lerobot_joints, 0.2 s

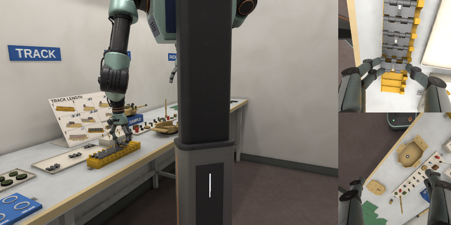R joints 43 -14 68 -11 -111 -85, 608 -126 338, 0 0 -100, 0 100 0, 126, tips 0 -75 146, 12 74 147, -12 74 147. L joints -23 12 102 12 -79 -129, 278 290 67, -2 -3 -100, 66 75 -3, 46, tips 0 32 145, 12 -36 147, -12 -28 146. Torso joints 945. Base. Camera -902 309 441, 96 -22 -20, -23 -97 -3
{"right_j1.pos": 42.6, "right_j2.pos": -13.7, "right_j3.pos": 68.3, "right_j4.pos": -10.9, "right_j5.pos": -111.4, "right_j6.pos": -84.6, "right_grip.pos": 100, "right_thumb_x.pos": 0.0, "right_thumb_y.pos": -74.9, "right_thumb_z.pos": 145.6, "right_index_x.pos": 11.5, "right_index_y.pos": 73.6, "right_index_z.pos": 146.7, "right_middle_x.pos": -11.5, "right_middle_y.pos": 73.6, "right_middle_z.pos": 146.7, "left_j1.pos": -22.7, "left_j2.pos": 11.6, "left_j3.pos": 101.5, "left_j4.pos": 12.4, "left_j5.pos": -79.4, "left_j6.pos": -129.1, "left_grip.pos": 37, "left_thumb_x.pos": 0.0, "left_thumb_y.pos": 31.6, "left_thumb_z.pos": 145.2, "left_index_x.pos": 11.5, "left_index_y.pos": -35.9, "left_index_z.pos": 146.8, "left_middle_x.pos": -11.5, "left_middle_y.pos": -27.6, "left_middle_z.pos": 146.1, "t1.pos": 945.0, "forward.pos": 0.0, "left.pos": 0.0, "turn_left.pos": 0.0}

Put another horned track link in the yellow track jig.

{"right_j1.pos": 42.6, "right_j2.pos": -13.8, "right_j3.pos": 68.3, "right_j4.pos": -10.9, "right_j5.pos": -111.4, "right_j6.pos": -84.6, "right_grip.pos": 100, "right_thumb_x.pos": 0.0, "right_thumb_y.pos": -74.9, "right_thumb_z.pos": 145.6, "right_index_x.pos": 11.5, "right_index_y.pos": 73.6, "right_index_z.pos": 146.8, "right_middle_x.pos": -11.5, "right_middle_y.pos": 73.6, "right_middle_z.pos": 146.8, "left_j1.pos": -22.1, "left_j2.pos": 11.1, "left_j3.pos": 100.6, "left_j4.pos": 11.7, "left_j5.pos": -79.4, "left_j6.pos": -129.4, "left_grip.pos": 25, "left_thumb_x.pos": 0.0, "left_thumb_y.pos": 21.3, "left_thumb_z.pos": 142.8, "left_index_x.pos": 11.5, "left_index_y.pos": -21.8, "left_index_z.pos": 144.5, "left_middle_x.pos": -11.5, "left_middle_y.pos": -24.5, "left_middle_z.pos": 145.0, "t1.pos": 945.0, "forward.pos": 0.0, "left.pos": -0.1, "turn_left.pos": 0.0}
